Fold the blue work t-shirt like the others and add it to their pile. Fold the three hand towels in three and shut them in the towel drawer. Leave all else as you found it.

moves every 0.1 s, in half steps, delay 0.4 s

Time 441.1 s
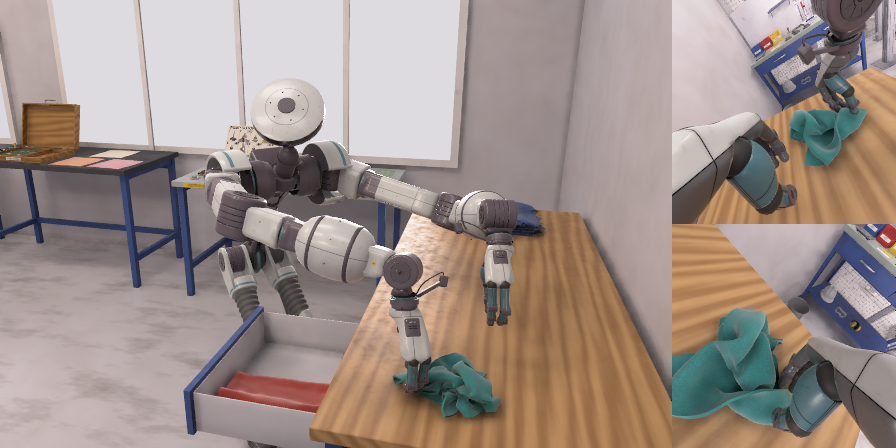C519 R545690535497593536508536407036t521530653i530586655m506586654e442611590 L598666565500600500505500600039t521472653i530413654m506413654e598642700

R501502498511500501500
hold
R500502500502500501500
hold
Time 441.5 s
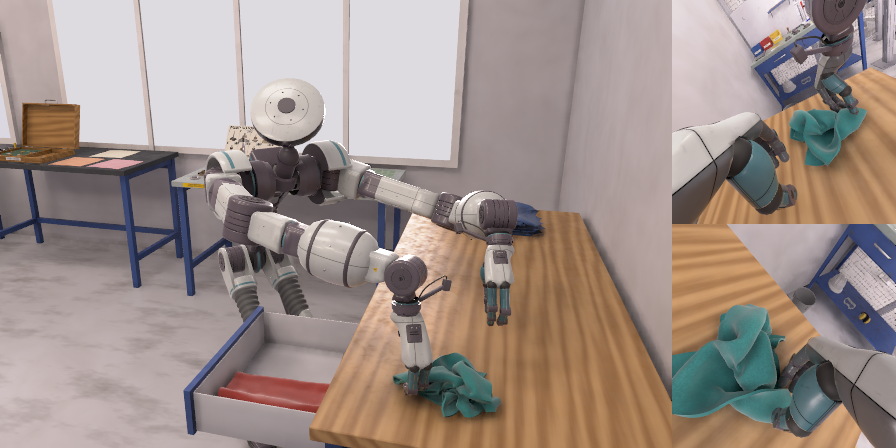C519 R545691535496589545509545411036t521530653i530586655m506586654e446615591 L598666565500600500505500600039t521472653i530413654m506413654e598642700

hold
R499500502t500502500i500499500m500499500
Rt500505500i500495500m500495500
R500498504
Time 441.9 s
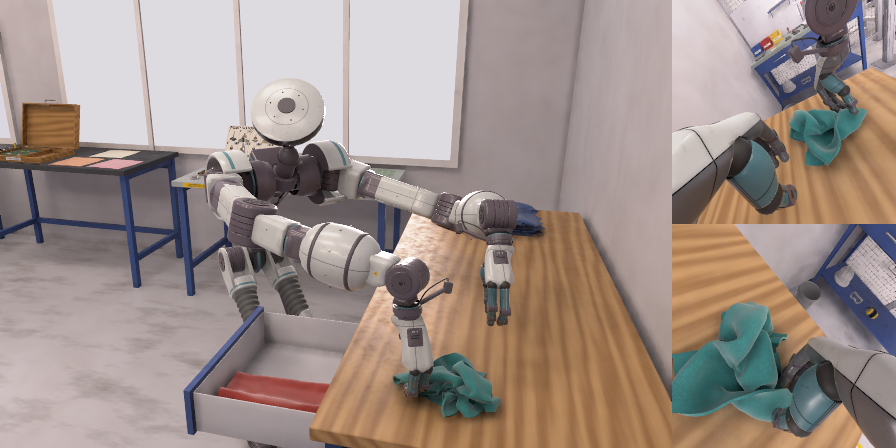C519 R546691535496587548508549413036t521530653i530586655m506586654e448616592 L598666565500600500505500600039t521472653i530413654m506413654e598642700

R500498504497500501500t500505500i500495500m500495500
R498498504t500504500i500495500m500495500
R500498504t500504500i500495500m500495500
R500498504498502499500t500504500i500495500m500495500
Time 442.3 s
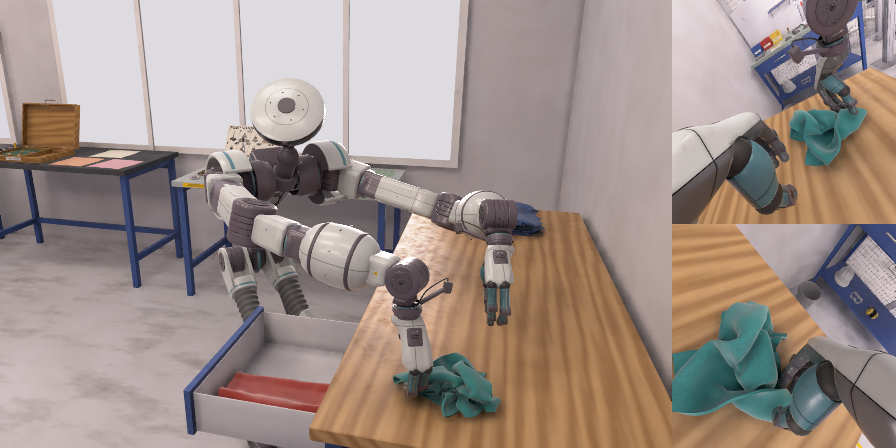C519 R545691535496587548508548413030t521533653i530583655m506583654e447616591 L598666565500600500505500600039t521472653i530413654m506413654e598642700

R500500504t500504500i500495500m500495500
R498500504t500504500i500495500m500495500
R498498504t500505500i500495500m500495500
R500498504498500499500t500505500i500495500m500495500
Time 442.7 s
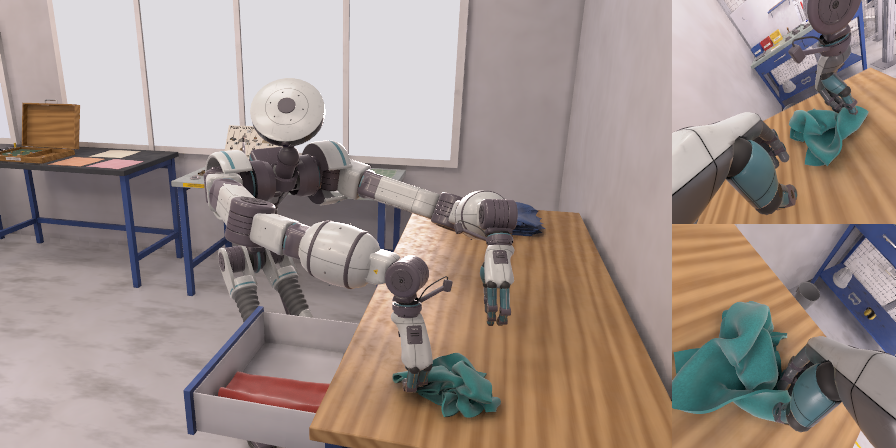C519 R545690536496588547508547412019t522538653i530577655m506577654e446615591 L598666565500600500505500600039t521472653i530413654m506413654e598642700

R500498504t500505500i500494500m500495500
Rt500505500i500494500m500495500
Rt500506500i500493500m500495500
Rt500503499i500493498m500494499
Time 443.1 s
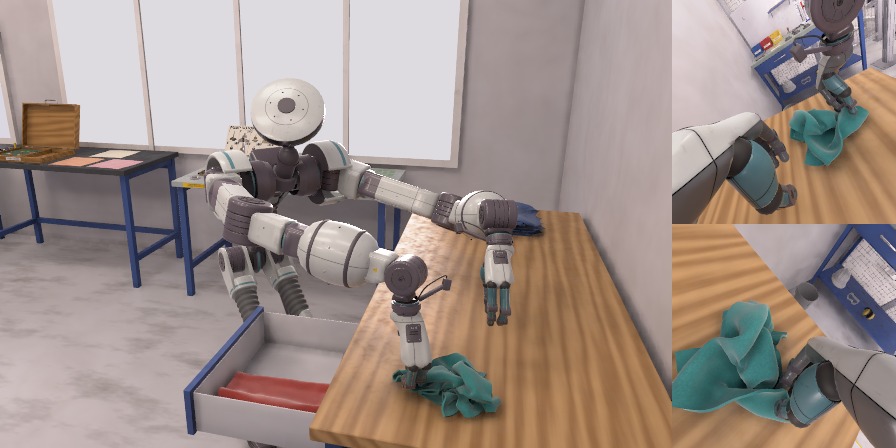C519 R545690537496589546508546412006t522544653i530570655m506570655e444614591 L598666565500600500505500600039t521472653i530413654m506413654e598642700

Ri500496499m500493499
Rt501519494i499488496m500494497
Rt503532489i498480492m501492495
Rt505542482i498474488m501489493
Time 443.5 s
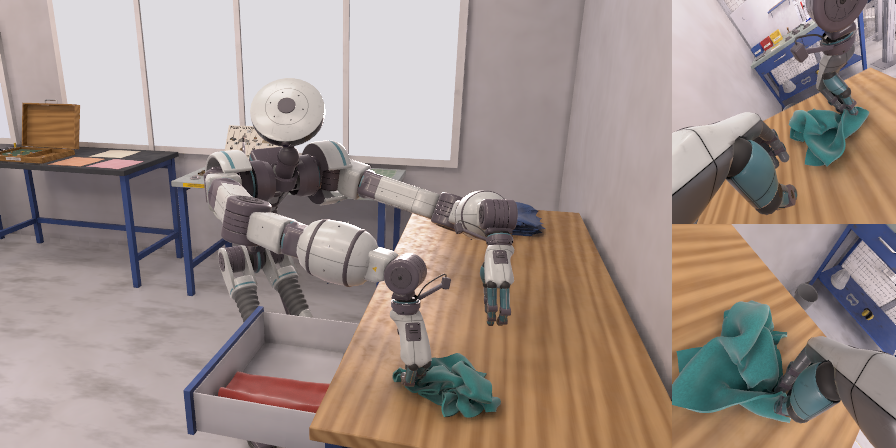C519 R545690537496589546508546411002t521544655i530566656m506566656e444614590 L598666565500600500505500600039t521472653i530413654m506413654e598642700

hold
hold
hold
hold
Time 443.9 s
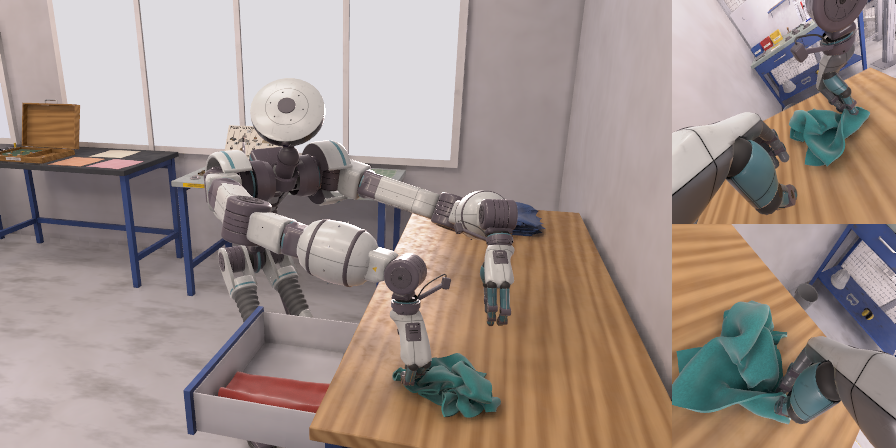C519 R545690537496589546508546411000t520544654i529565656m505564655e444614590 L598666565500600500505500600039t521472653i530413654m506413654e598642700

hold
hold
hold
hold
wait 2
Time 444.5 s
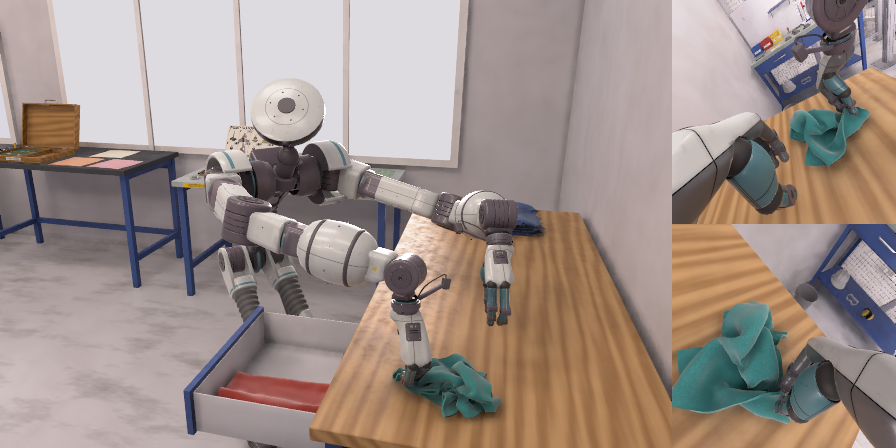C519 R545690537496589546508546411000t521544654i530565656m505564655e444614590 L598666565500600500505500600039t521472653i530413654m506413654e598642700

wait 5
R499492502496500500500
R497482505491500500500e484476497
R496472509487500499500e478466494
R495466515485500499500e473458496
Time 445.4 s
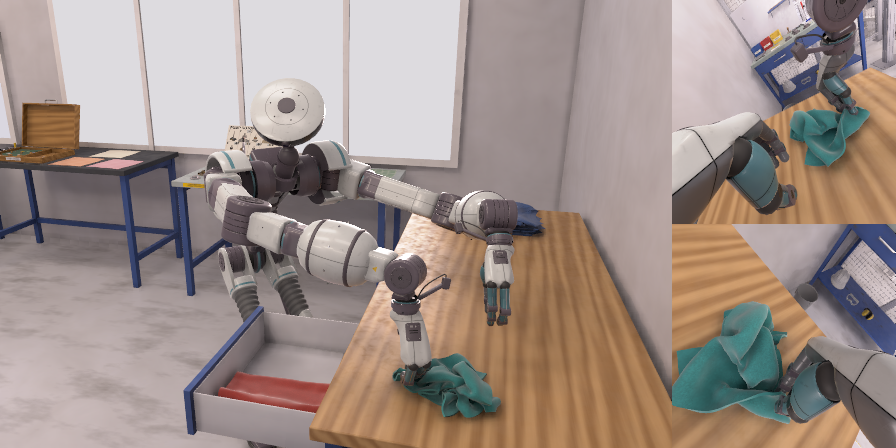C519 R545690537496589546508546411000t521544654i530565656m505564655e444614590 L598666565500600500505500600039t521472653i530413654m506413654e598642700

R492462518480498500500
R489464524478498499500
R486472529478500496500
R485484533478502499500
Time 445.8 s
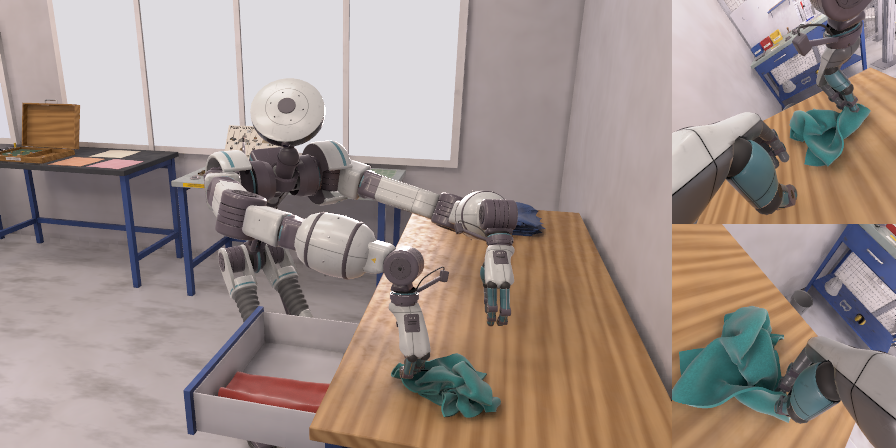C519 R545685539497593537508537408000t521545654i530565656m505564655e439607590 L598666565500600500505500600039t521472653i530413654m506413654e598642700

R484490534478502499500
R483492536480502500500
R479494541480502500500e472468502
R477494544480502500500e476466504
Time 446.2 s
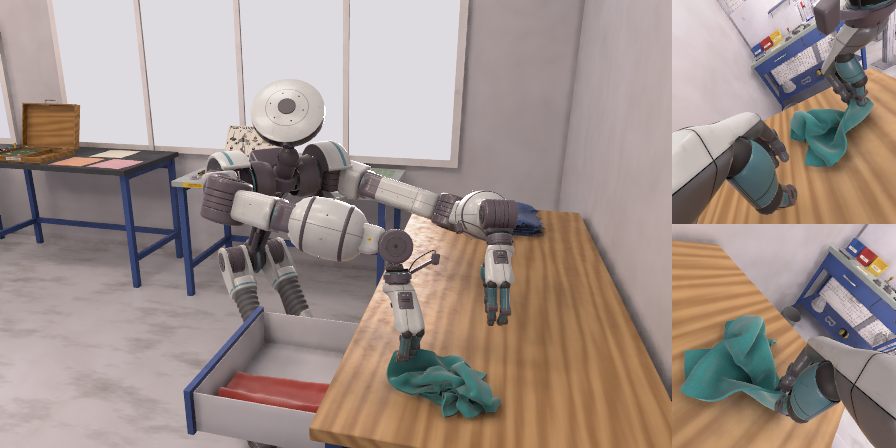C519 R542679544498598521508521402000t521545654i530566656m505564655e430598589 L598666565500600500505500600039t521472653i530413654m506413654e598642700

R477494544480502500500
R479498541485502499500
R482500534489500499500
R485502526491500500500
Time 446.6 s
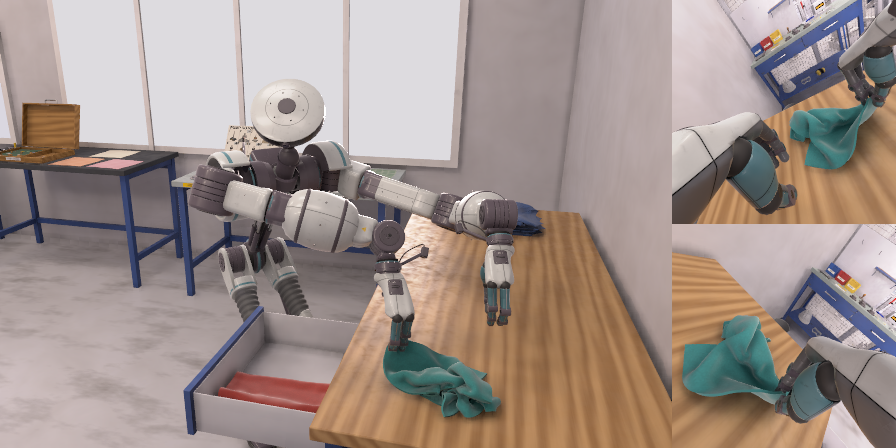C519 R538677552500600504507504400000t521545654i530566656m505564655e424591589 L598666565500600500505500600039t521472653i530413654m506413654e598642700

R488502521493502501500e498486504
R491500515493502501500
R496498509
hold
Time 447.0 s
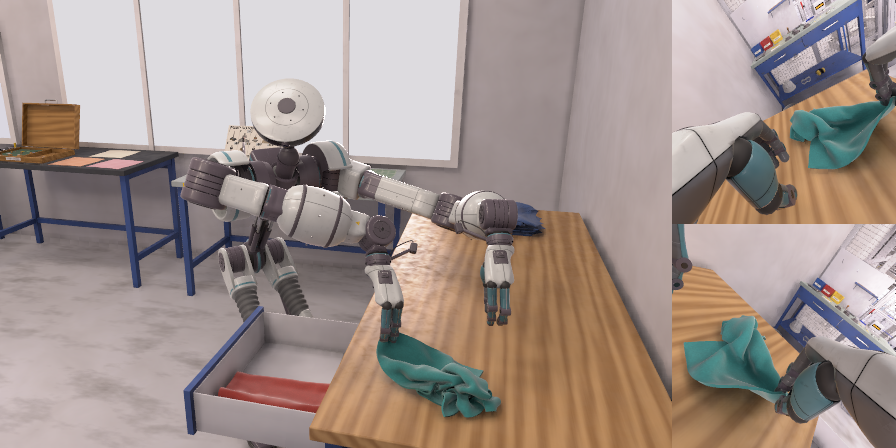C519 R534677560501600494506494400000t521545654i530566656m505564655e421589589 L598666565500600500505500600039t521472653i530413654m506413654e598642700

hold
hold
hold
hold
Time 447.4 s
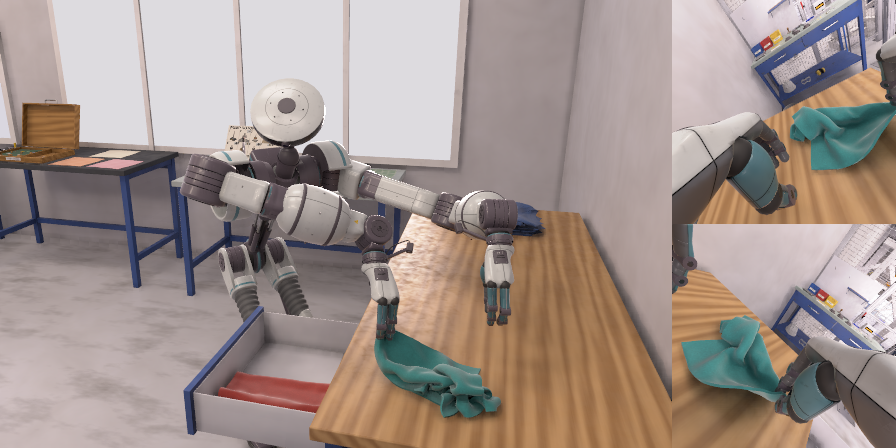C519 R532677562500600490505490401000t521545654i530566656m505564655e421587590 L598666565500600500505500600039t521472653i530413654m506413654e598642700

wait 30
L494504495500504500500
L487508490500506500500
L481512484500510500500
L476516480500514500500
L470524475500518500500e483504474
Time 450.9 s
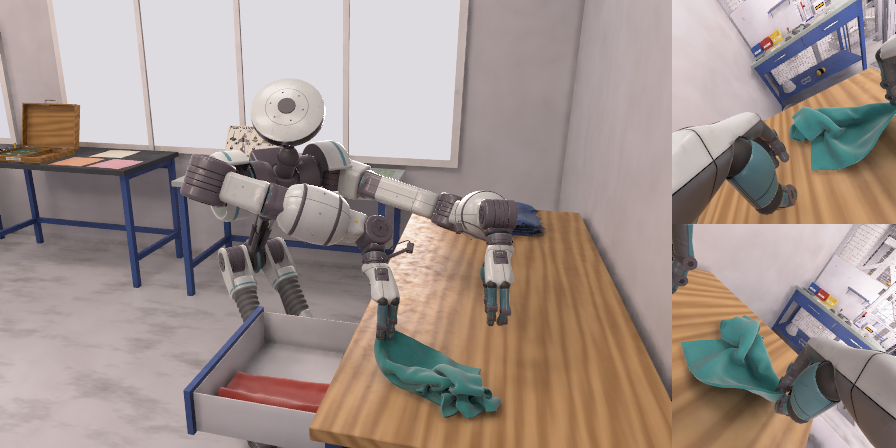C519 R532677562500600491505491401000t520545654i530566656m505564655e422587590 L598666565500600500505500600039t521472653i530413654m506413654e598642700

L467530471500522500500e480504471
L469532472498522499500
L472536476498522499500
L474538479500522500500
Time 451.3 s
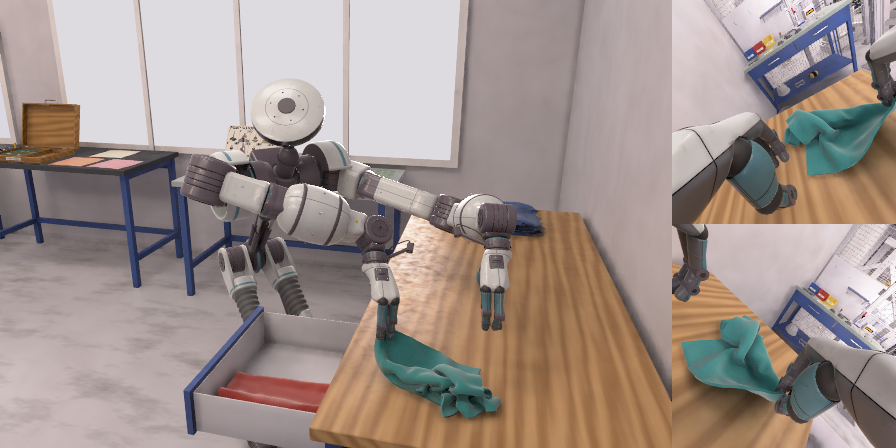C519 R532677562500600491505491401000t520545654i530566656m505564655e422587590 L593669561500600500514500599039t521472653i530413654m506413654e595643695

L478538481500522500500
L481540484500520500500
L484542486500518500500
L487540490500514500500
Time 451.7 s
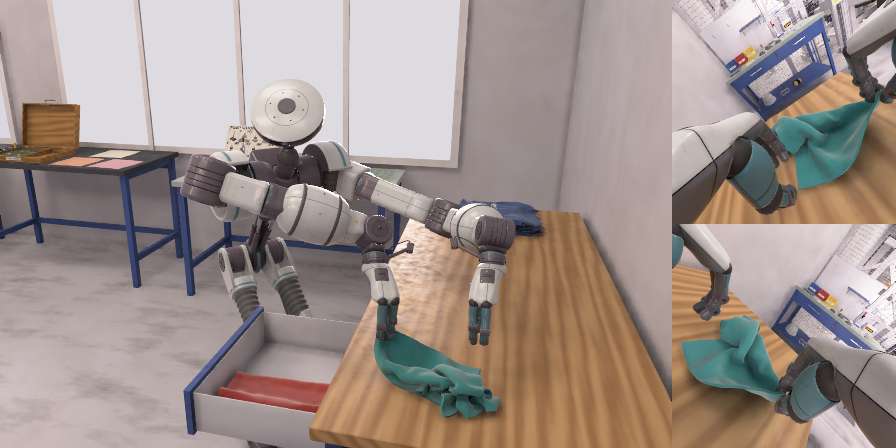C519 R532677562500600491505491401000t520545654i530566656m505564655e422587590 L586677555500600500531500595039t521472653i530413654m506413654e590646689

L491538491500510500500
L494532495498508499500
L495528496498506499500
L496522498500504500500
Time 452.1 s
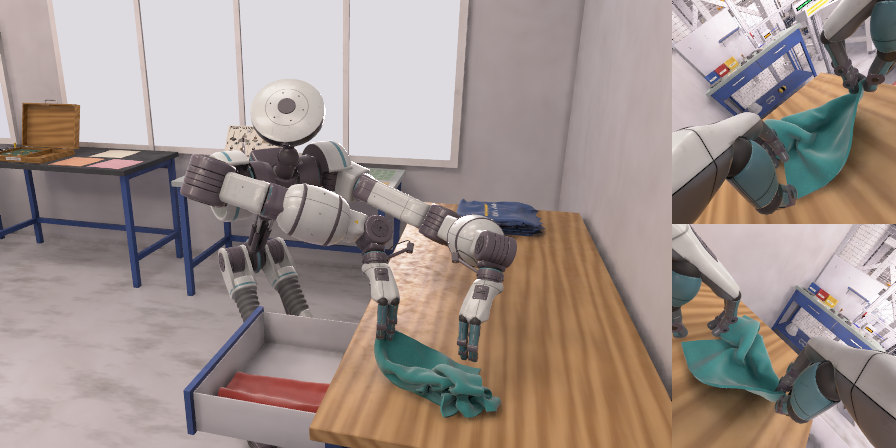C519 R532677562500600491505491401000t520545654i530566656m505564655e422587590 L582685552500600500545500589039t521472653i530413654m506413654e585649684

L496514498500504500500
L499506497
L500502500
hold
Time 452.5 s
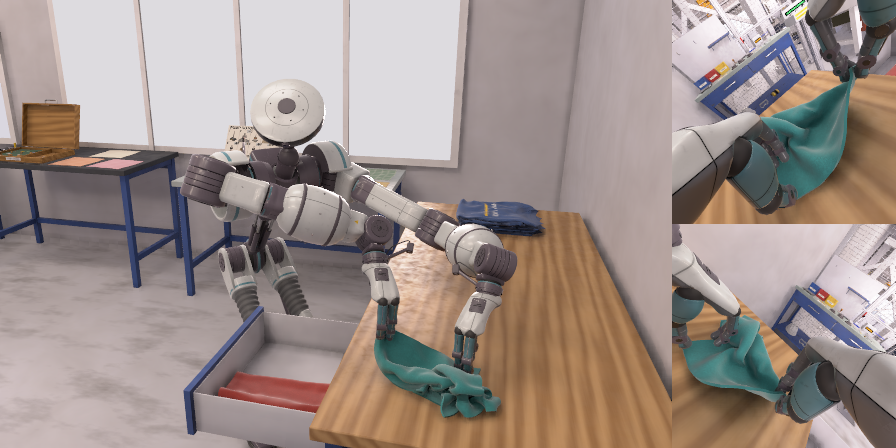C519 R532677562500600491505491401000t520545654i530566656m505564655e422587590 L581692551500600499550501587039t521472653i530413654m506413654e583652682

hold
hold
hold
hold
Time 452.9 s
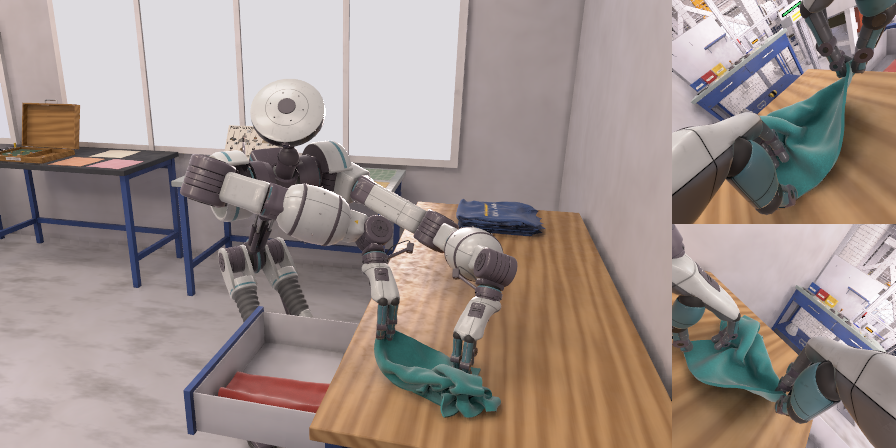C519 R532677562500600491505491401000t520545654i530566656m505564655e422587590 L581694551500600499551501586039t521472653i530413654m506413654e583652682

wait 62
L500502500
L500504500
L500508500
L501508498
L501508498
L500508500
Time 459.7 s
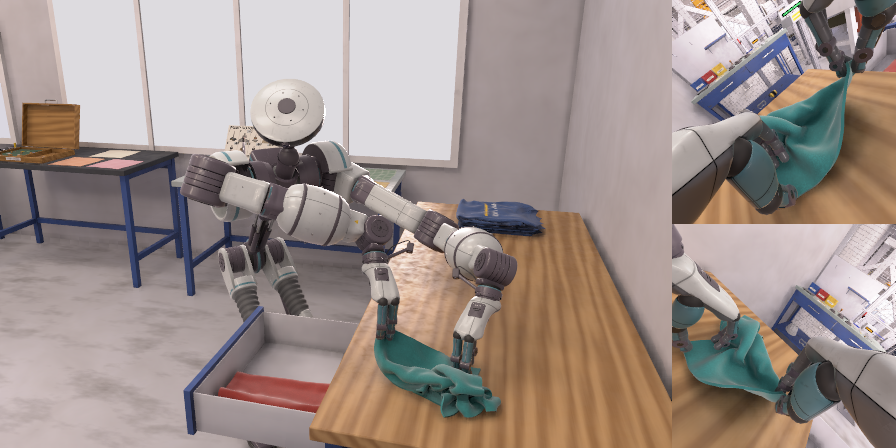C519 R532677562500600491505491401000t520545654i530566656m505565655e422587590 L581694551500600499551501586039t521472653i530413654m506413654e583653682

L499508502
L500510500
hold
hold
